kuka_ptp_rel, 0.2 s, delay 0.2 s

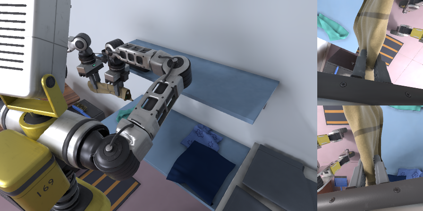R joints 108 10 -93 91 -72 83 -9, 402 50 386, 1 12 -99, 100 -1 1, 17. L joints 106 50 -90 111 106 -93 -29, 401 177 386, 0 -9 -100, -100 1 -1, 15. Torso joints 482. Base. Camera -149 -441 873, 69 36 -63, 45 -89 -3

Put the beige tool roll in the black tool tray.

R: PTP_REL {A1 3.02, A2 -0.62, A3 0.88, A4 -0.51, A5 -1.24, A6 0.88, A7 1.17}
R: GRIP(15.0)
L: PTP_REL {A1 1.98, A2 0.21, A3 1.98, A4 -0.78, A5 -0.94, A6 -0.78, A7 -1.69}
L: GRIP(13.6)
